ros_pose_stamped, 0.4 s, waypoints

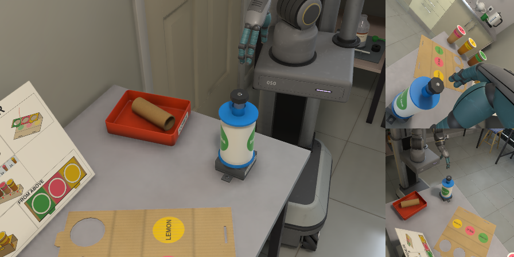R 457 -58 299, 1 0 -100, 97 -23 1, 81, tips 13 -11 103, 20 89 104, 6 89 105. Base. Camera 1316 75 831, -71 -23 -66, -29 96 -3
pose: {position: {x: 0.4565, y: -0.0578, z: 0.2989}, orientation: {x: 0.785, y: 0.619, z: 0.002, w: 0.003}}
gripper: {position: 0.0806}
thumb: {thumb_x: 0.0126, thumb_y: -0.0108, thumb_z: 0.1031}
index: {index_x: 0.0203, index_y: 0.0893, index_z: 0.1042}
middle: {middle_x: 0.0057, middle_y: 0.0893, middle_z: 0.1053}
base: {forward: 0.0000, left: 0.0000, turn_left: 0.000}

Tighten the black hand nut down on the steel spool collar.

pose: {position: {x: 0.4519, y: -0.0570, z: 0.3004}, orientation: {x: 0.785, y: 0.619, z: 0.001, w: 0.000}}
thumb: {thumb_x: 0.0123, thumb_y: -0.0111, thumb_z: 0.1031}
index: {index_x: 0.0205, index_y: 0.0887, index_z: 0.1044}
middle: {middle_x: 0.0057, middle_y: 0.0896, middle_z: 0.1053}
base: {forward: 0.0000, left: -0.0001, turn_left: 0.000}
